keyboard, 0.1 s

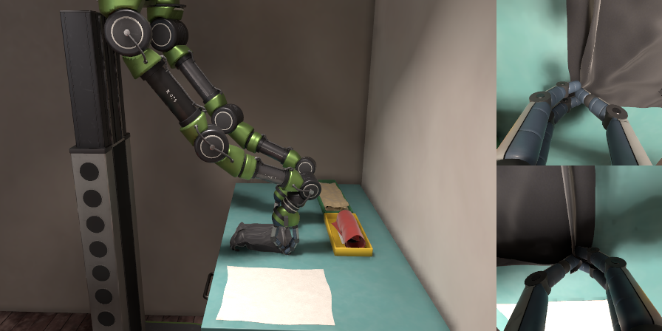R 123 674 1285, 2 100 0, 100 -2 -5, 0, tips 0 -8 145, 12 2 146, -12 4 146. L 138 673 1491, -1 100 0, -100 -1 6, 0, tips 0 2 145, 12 -6 147, -12 -1 146. Base. Camera 1491, 0 28 96, 100 1 0

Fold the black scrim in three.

L> a1 r2 s1 thumb 0 21 7 index 0 -19 5 middle 0 -19 4
